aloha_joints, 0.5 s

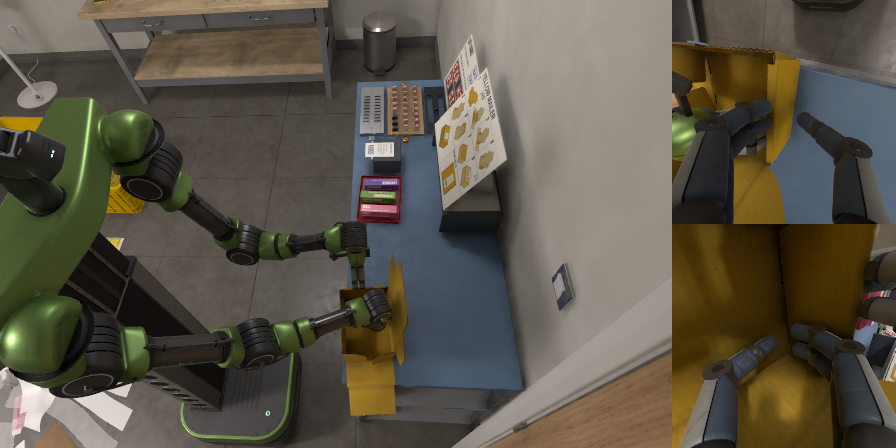R joints -25 37 43 2 -80 -68, 608 127 827, -3 67 -74, -3 74 67, 15, tips 0 -16 145, 12 16 147, -12 16 146. L joints -2 15 92 -16 -107 -89, 555 176 886, 3 -42 -91, -6 90 -42, 28, tips 0 23 145, 12 -22 146, -12 -22 146. Torso joints 667. Base. Camera 620 -424 2155, -10 54 -83, 100 4 -9
[-0.031, 0.260, 1.602, -0.274, -1.873, -1.557, 0.22, 0.000, 0.023, 0.145, 0.012, -0.022, 0.146, -0.012, -0.022, 0.146, -0.440, 0.648, 0.758, 0.036, -1.392, -1.184, 0.12, 0.000, -0.016, 0.145, 0.012, 0.016, 0.147, -0.012, 0.016, 0.146, 0.667, 0.000, 0.000, 0.000]

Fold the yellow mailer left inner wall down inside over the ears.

[-0.027, 0.259, 1.554, -0.270, -1.829, -1.539, 0.22, 0.000, 0.024, 0.145, 0.012, -0.021, 0.147, -0.012, -0.021, 0.146, -0.440, 0.663, 0.714, 0.034, -1.368, -1.183, 0.33, 0.000, -0.039, 0.149, 0.012, 0.021, 0.148, -0.012, 0.018, 0.147, 0.667, 0.000, 0.000, 0.000]
